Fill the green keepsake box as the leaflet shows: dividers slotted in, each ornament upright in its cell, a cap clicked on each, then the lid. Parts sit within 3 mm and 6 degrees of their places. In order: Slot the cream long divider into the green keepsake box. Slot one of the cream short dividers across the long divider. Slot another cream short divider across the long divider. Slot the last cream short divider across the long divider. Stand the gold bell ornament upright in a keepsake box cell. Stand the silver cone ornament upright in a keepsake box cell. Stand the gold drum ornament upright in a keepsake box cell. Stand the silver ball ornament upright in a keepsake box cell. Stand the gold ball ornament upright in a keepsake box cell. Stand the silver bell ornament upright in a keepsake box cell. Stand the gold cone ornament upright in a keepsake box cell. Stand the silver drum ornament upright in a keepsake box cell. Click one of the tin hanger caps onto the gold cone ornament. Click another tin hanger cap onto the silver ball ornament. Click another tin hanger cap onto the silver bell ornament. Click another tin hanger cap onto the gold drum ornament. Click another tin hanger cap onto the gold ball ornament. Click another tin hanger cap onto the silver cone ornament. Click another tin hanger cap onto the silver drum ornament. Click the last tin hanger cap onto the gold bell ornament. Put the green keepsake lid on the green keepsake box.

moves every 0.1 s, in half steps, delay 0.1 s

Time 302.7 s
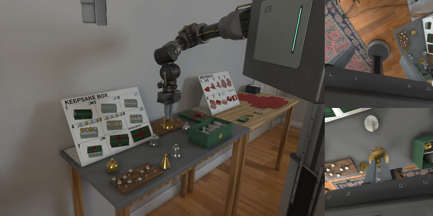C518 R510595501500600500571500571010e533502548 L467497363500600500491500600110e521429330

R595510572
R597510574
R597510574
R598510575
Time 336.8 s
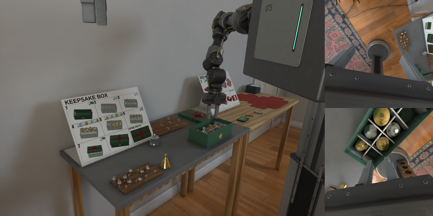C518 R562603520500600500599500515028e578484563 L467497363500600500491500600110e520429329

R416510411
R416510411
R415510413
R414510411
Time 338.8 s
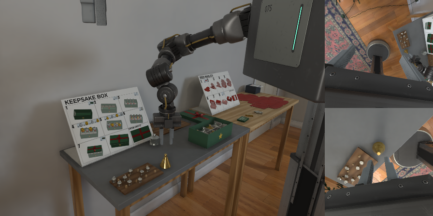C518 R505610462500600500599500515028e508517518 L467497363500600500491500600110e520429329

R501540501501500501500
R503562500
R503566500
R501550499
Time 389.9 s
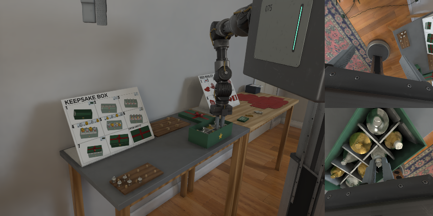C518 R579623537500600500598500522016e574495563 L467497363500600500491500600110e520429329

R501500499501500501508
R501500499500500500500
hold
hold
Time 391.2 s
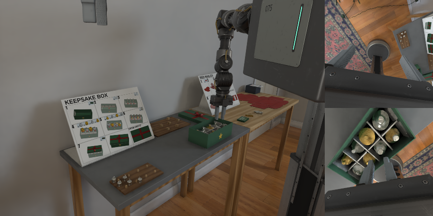C518 R577607534500600500597500526024e582481563 L468497363500600500491500600110e520429329

R425492417500466500500
R416508411500462500500
R415510410500462500500
R416510408500464500500
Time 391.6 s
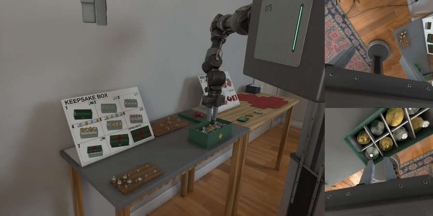C518 R564604520500600500589500545024e575488563 L467497363500600500491500600110e520429329

R418508410500464500500
R418506410500462500500
R418506410501462499500
R419508411501464499500
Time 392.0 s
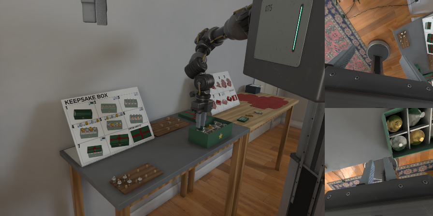C518 R547606502499600499574501567024e556507557 L467497363499600500491500600110e520429329

R418510413503464500500
R421510413503464500500e380534413
R421508410500464500500e380506407
R418506410500462500500e388494405
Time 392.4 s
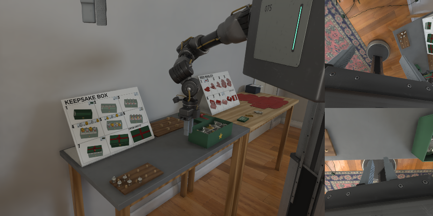C518 R528608482500600500552500585024e532519542 L467497363500600500491500600110e520429329

R418506410500462500500e401488404
R418506410500464500500e414488403
R421506413500464500500e429492405
R419508411500462500500
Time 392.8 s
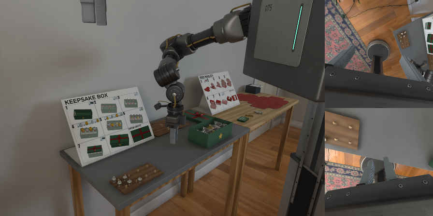C518 R511610464500600500529500596024e511517522 L467497363500600500491500600110e520429329

R418508410500462500500
R418506410500464500500
R421506413500464503500
R423506416500466503500
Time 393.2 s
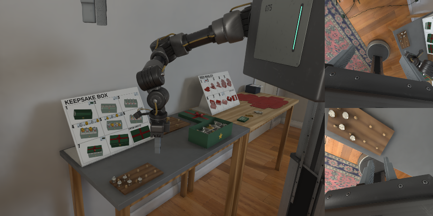C518 R494611446500600500503500600024e500517503 L467497363500600500491500600110e520429329

R432506424499470501500
R449504443500478500500
R467502465500486500500
R485500484499492501500
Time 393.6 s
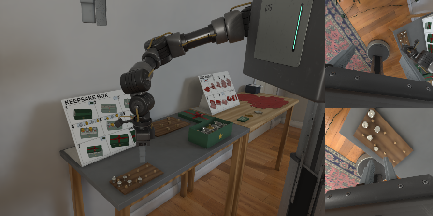C518 R481613433500600500483500599024e495517486 L467497363500600500491500600110e520429329

hold
hold
hold
hold
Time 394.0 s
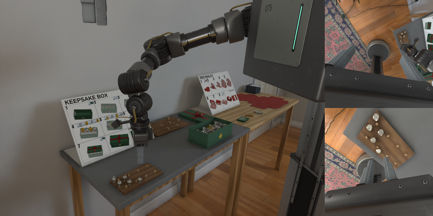C518 R480613432500600500481500598024e494516484 L467497363500600500491500600110e520429329

R501512499
R503528497
R503554497
R501572499501500501500
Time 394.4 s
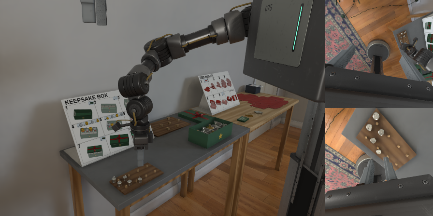C518 R480616431500600500481500598024e495518483 L467497363500600500491500600110e520429329

R501578499
R500570500
R500552500500500500500
R500534500
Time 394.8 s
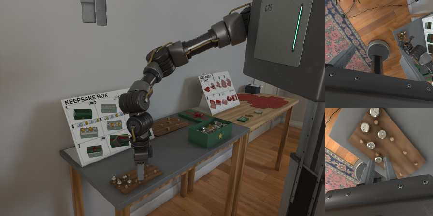C518 R480631431500600500481500598024e498527479 L467497363500600500491500600110e520429329

R501516499
hold
hold
R500498500500500500476
R500500500
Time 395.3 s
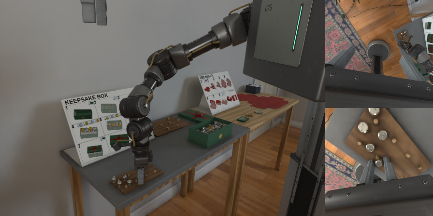C518 R480635431500600500481500598024e499530477 L467497363500600500491500600110e520429329

hold
hold
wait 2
R501486499
R501468499e490476510
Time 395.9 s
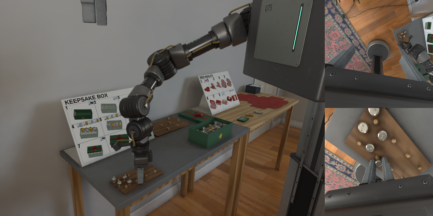C518 R480634431500600500481500598016e499530477 L467497363500600500491500600110e520429329

R500438500e482458519
R505414506e479446531
R519404526
R537412548500502500500
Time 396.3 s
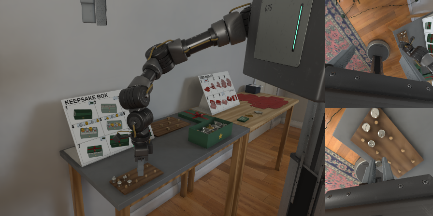C518 R481624431499600500481500598016e496523481 L467497363500600500491500600110e520429329

R556444574
R568474590501504499500
R575494597500504497500
R575500597500504497500
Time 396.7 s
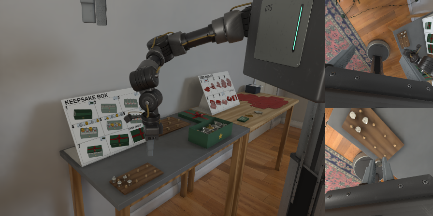C518 R491611445499600500483500599016e498516499 L467497363500600500491500600110e520429329

R576502598500504500500
R575502597500504500500
R575502597e561488594
R574500596501502499500
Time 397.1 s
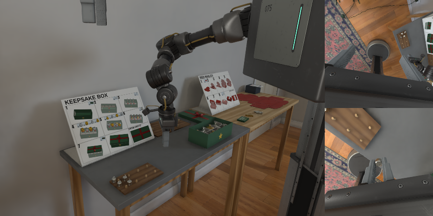C518 R504611462499600500485500599016e508516519 L467497363500600500491500600110e520429329

R575500594500504500500
R576500596500504500500
R575500597500504500500
R575502597
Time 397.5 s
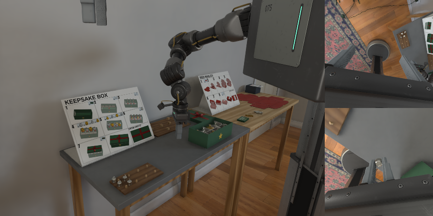C518 R521611484499600500488500599016e524513538 L467497363500600500491500600110e520429329

R575502597500504500500
R574500596500504500500
R572500597500504500500
R575500597
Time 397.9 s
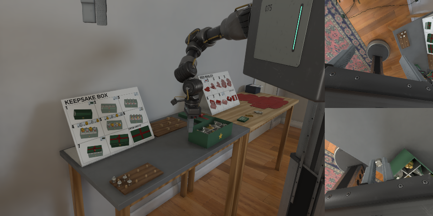C518 R536612503500600500490500600016e546506554 L467497363500600500491500600110e520429329

R575500597500504500500
R574500596
R574500596500504500500
R574500596
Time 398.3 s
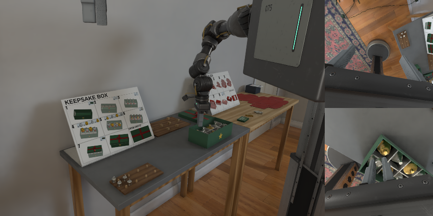C518 R549612521500600500492500600016e568495562 L467497363500600500491500600110e520429329

R569500591500502500500
R564500583500502500500e554460504
R546498561
R530498538501502501500
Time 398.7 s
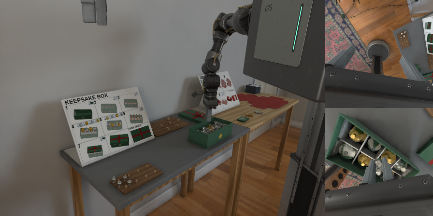C518 R565612542500600500494500600016e581485564 L467497363500600500491500600110e520429329

R514500517
R504500504
hold
hold
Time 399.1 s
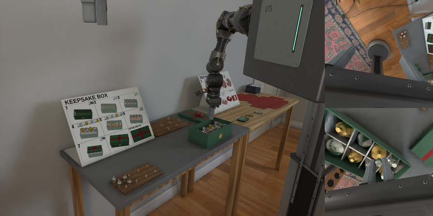C518 R569612547500600501495499600016e584483564 L467497363500600500491500600110e520429330

hold
R501510499
R501522499
R500536500
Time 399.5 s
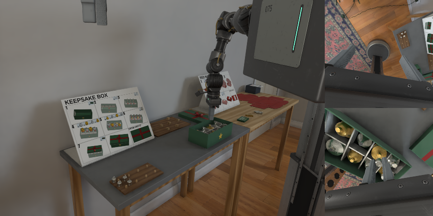C518 R569614547500600501495499600016e583484564 L467497363500600500491500600110e520429330

R499542501
R500538500
R501528499
R501520499500500500500
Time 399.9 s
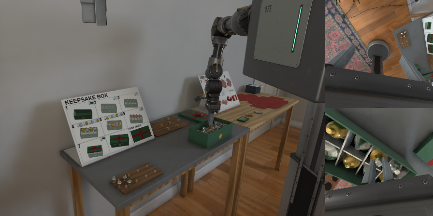C518 R569621547500600501495499600016e577490563 L467497363500600500491500600110e520429330

R501516499
R501510499
R501504499
R501500499
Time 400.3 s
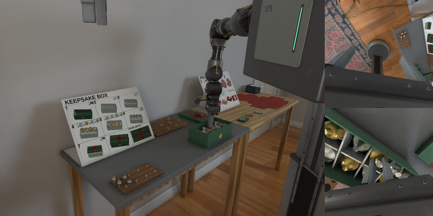C518 R569623547500600501495499600016e575493563 L467497362500600500491500600110e520429330

R501494499
R501490499
R501486499
hold
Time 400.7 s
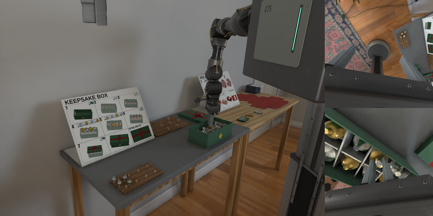C518 R569622547500600500495500600016e575492563 L467497363500600500491500600110e520429330

hold
hold
hold
hold
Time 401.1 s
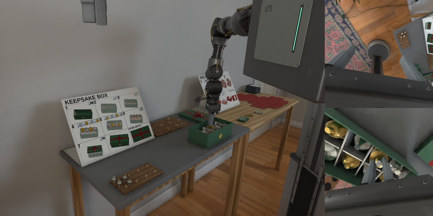C518 R569622547500600500495500600016e576491563 L467497363500600500491500600110e520429330

R500498500
hold
R500500500
R500504500
R500508500
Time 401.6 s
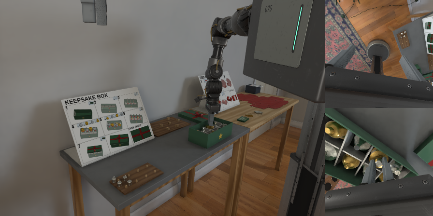C518 R569622547500600500495500600016e576491563 L467497363500600500491500600110e520429330

R501510501
R503508500
R501504499
R500502497500500500515
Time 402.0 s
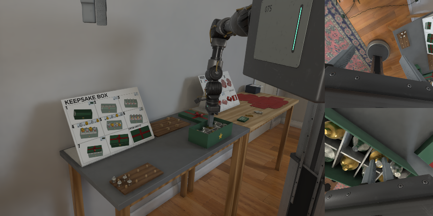C518 R569623547500600500495500600016e575493563 L467497363500600500491500600110e520429330

R501502499499500501508
hold
hold
hold
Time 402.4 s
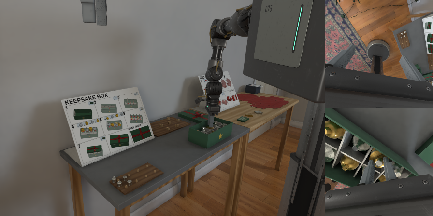C518 R569623547499600500495500600023e575493563 L467497363500600500491500600110e520429330

hold
hold
hold
R499486499
R499468499
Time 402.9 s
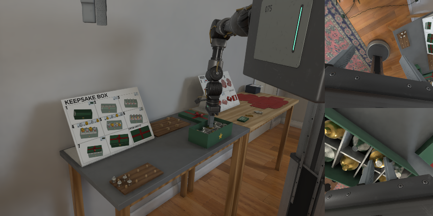C518 R569624547499600500495500600024e575493563 L467497363500600500491500600110e520429330

R497438497e534446504 Le499500499
R493420490501502499500e540434501
R470434462501512499500e525462501
R441466429500522500500
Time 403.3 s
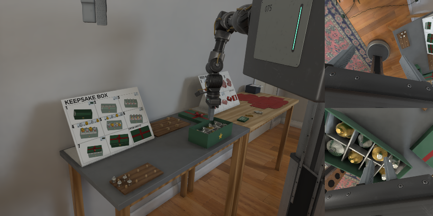C518 R568613546500600500496500600024e581483564 L467497363500600500491500600110e520429329

R422490411499526501500
R418502407499526499500
R418504407499526499500
R419504406500528500500
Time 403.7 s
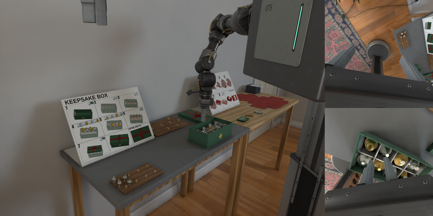C518 R552609529500600500514500599024e575488563 L467497363500600500491500600110e520429329

R421502407500528500500
R419502406500528500500
R421504407500528500500
R419504406501528499500
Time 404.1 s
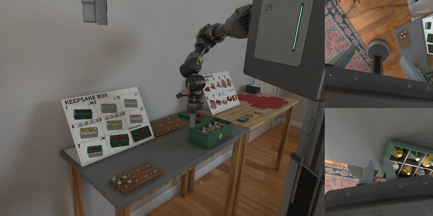C518 R538609512500600499531501595024e558502559 L468497363499600500491500600110e520429329

R419504406501528499500
R419502406500528500500
R421502407500528500500e398534423
R422502409500526500500e401524418
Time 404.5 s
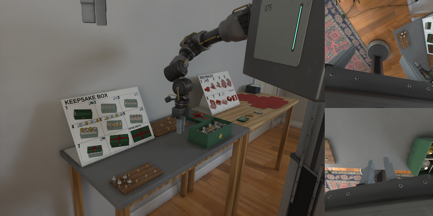C518 R520610491500600499551501586024e536513547 L467497363500600500491500600110e520429329

R422502409500526500500e411524414
R421502407501528501500e419524411
R422504409500528500500e426518407
R422504406500526500500e426504404
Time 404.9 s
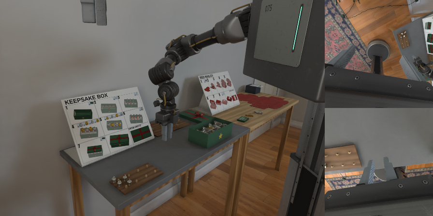C518 R506611475500600500564500577024e518518530 L467497363500600500491500600110e520429329

R422502409500526500500e432496402
R421500407501526501500e441500399
R421502407501528501500e449502397
R424504407500528500500
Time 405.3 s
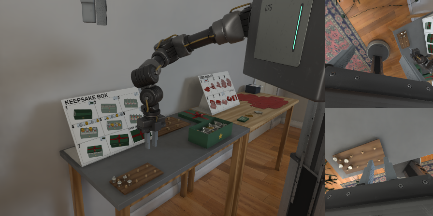C518 R487612454500600500579500562024e504519510 L467497363500600500491500600110e520429329

R421502407499528501500
R422502409499526501500
R426502416500524503500
R433502423501522501500
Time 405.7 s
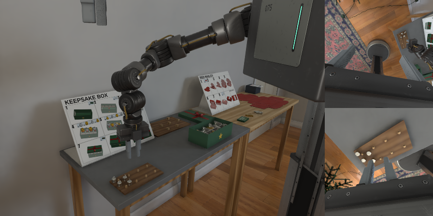C518 R471612436500600500589500545024e496520489 L467497363500600500491500600110e520429329

R451500442501516501500
R469500461499510501500
R485500484499506501500
hold
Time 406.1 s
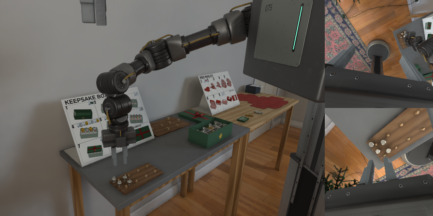C518 R462613425500600500593500536024e494519471 L467497362500600500491500600110e520429329

hold
hold
hold
R500512497
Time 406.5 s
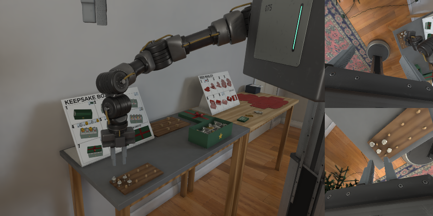C518 R462613425500600500594500535024e494519470 L467497363500600500491500600110e520429329

R500526497
R500552500
R499572501
R501580501
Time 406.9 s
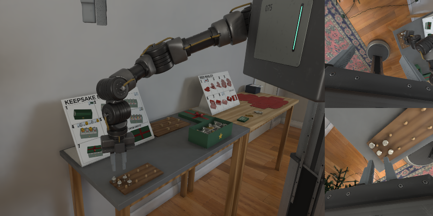C518 R462618425500600500594500535024e495522468 L467497363500600500491500600110e520429329

R501572499
R501552499
R500534500
R500514500
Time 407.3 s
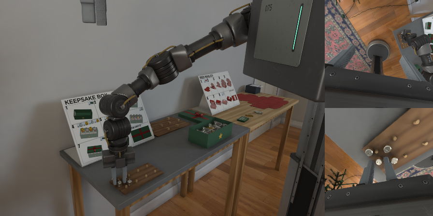C518 R462633425500600500594500535024e499530461 L467497363500600500491500600110e520429329

hold
hold
R500500500501500501476
hold
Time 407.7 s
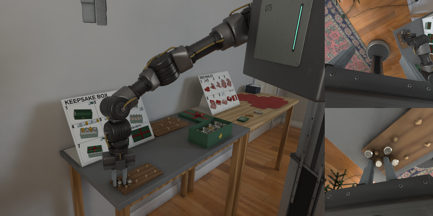C518 R462634425500600500594500535024e500531459 L467497363500600500491500600110e520429329

R500502497
hold
hold
hold
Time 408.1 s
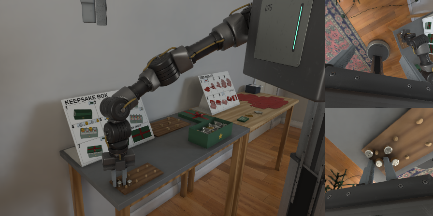C518 R462635425499600500594500535024e500532459 L467497363500600500491500600110e520429329

hold
hold
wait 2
R501484501
R501466501
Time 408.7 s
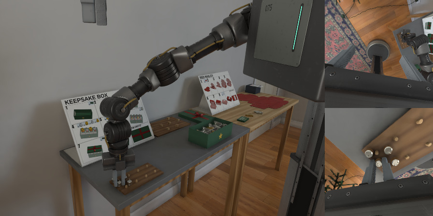C518 R462635425499600500594500535016e500531459 L467497363500600500491500600110e520429329

R500438500
R507418504499498499500
R528414526499494499500e478452584
R555432550500490497500
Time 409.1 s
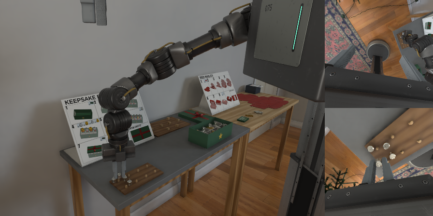C518 R462623425499600500593501536016e497526467 L467497363500600500491500600110e520429329

R576460572501488499500
R587484580501486499500
R592498586500486497500
R591500585500486497500
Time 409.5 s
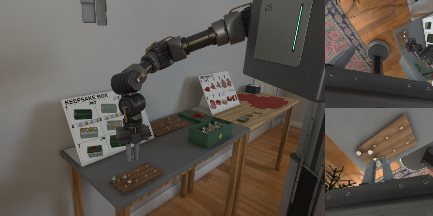C518 R475614438499600500590501543016e497521489 L467497363500600500491500600110e520429329

R591500585500486497500
R591500582500484500500
R591500585500484500500
R592500586501484499500e550490591
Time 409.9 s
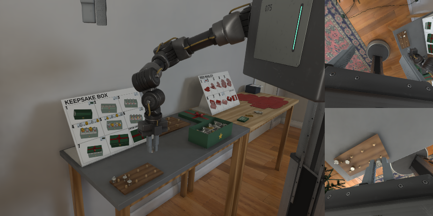C518 R493614454499600500585501552016e505522509 L467497363500600500491500600110e520429329

R591498585500486497500
R588498582499486499500
R589500583500486500500
R589498583500484500500
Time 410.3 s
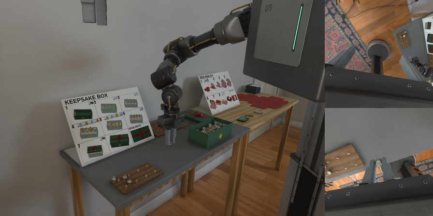C518 R509613470500600500580500560016e517520528 L467497363500600500491500600110e520429329

R589498583501484499500
R591498585500486500500
R589498583500486500500
R589498583500486500500
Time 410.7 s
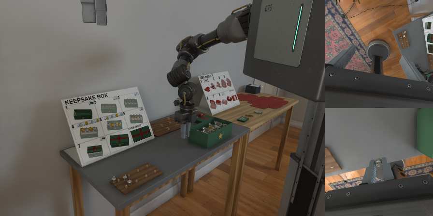C518 R529613489500600500573500569016e534517544 L467497363500600500491500600110e520429329

R589498583500484500500
R591498585500484500500
R591496585500484500500
R588496582500486500500
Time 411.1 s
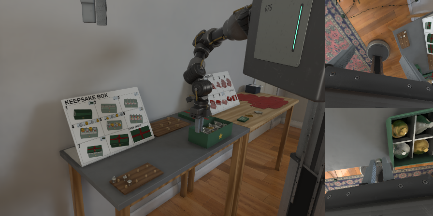C518 R547613505500600500565500576016e556507557 L467497363500600500491500600110e520429329

R581496577499486501500
R576498572499486501500
R555498553500490500500
R536498532500494500500
